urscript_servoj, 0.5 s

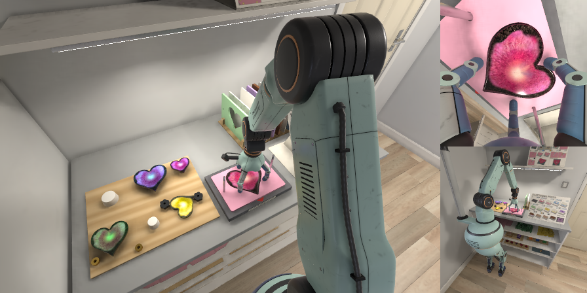R joints 17 29 118 3 28 39, 405 -130 908, 0 0 -100, 52 -86 0, 109, tips 0 -63 147, 54 31 147, -55 31 147. Torso joints 308. Base. Head -27 46. Camera 41 174 1561, 62 -31 -72, -45 -89 0
servoj([0.3034, 0.5009, 2.0564, 0.0600, 0.4939, 0.6720])
rq_move(59)
set_thumb([0.000, -0.063, 0.147])
set_index([0.054, 0.031, 0.147])
set_middle([-0.055, 0.031, 0.147])
set_torso([0.308])
set_base([0.000, 0.000, 0.0000])
set_head([-0.4693, 0.8058])

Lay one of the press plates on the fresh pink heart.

servoj([0.3136, 0.4208, 1.9361, 0.0450, 0.6844, 0.6712])
rq_move(107)
set_thumb([0.000, -0.050, 0.147])
set_index([0.040, 0.023, 0.147])
set_middle([-0.041, 0.023, 0.147])
set_head([-0.4694, 0.8078])
